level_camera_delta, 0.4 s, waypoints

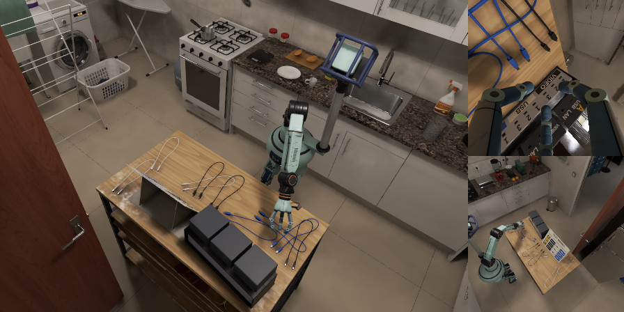R 317 1427 879, -11 70 -70, -21 -71 -68, 46, tips 0 -31 147, 27 16 147, -26 15 147. Base. Camera 1574, 4 72 69, 100 -6 0

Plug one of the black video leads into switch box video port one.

R511512496486538471501t500500500i500500500m500500500 B500500500
